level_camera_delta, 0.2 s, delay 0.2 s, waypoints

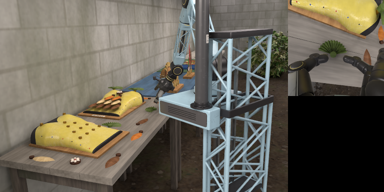R 63 520 1918, -51 82 26, 19 -18 96, 41, tips 0 -33 158, 30 125 157, 0 31 160, -30 125 157. Base. Camera 1399, -1 25 97, 100 4 0

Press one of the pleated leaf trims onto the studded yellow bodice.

R497511501500500500501t500500500i500500500m500500500r500500500 B500500500
